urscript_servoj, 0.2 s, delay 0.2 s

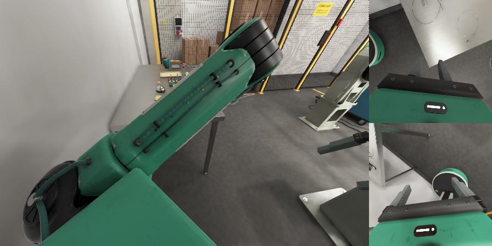R joints 85 49 -62 112 -72 89 -114, 519 -154 1002, 0 45 -89, 0 -89 -45, 110. L joints 121 -18 137 57 28 72 -91, 762 330 992, 2 33 -94, 95 28 12, 40. Torso joints 494. Camera 121 53 1295, 59 49 -64, 64 -77 0
servoj([1.4849, 0.8566, -1.0817, 1.9583, -1.2639, 1.5558, -1.9893]) # right
rq_move(0) # right
servoj([2.1146, -0.3218, 2.3901, 0.9996, 0.4817, 1.2592, -1.5823]) # left
rq_move(162) # left
set_torso([0.494])

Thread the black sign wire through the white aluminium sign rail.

halt
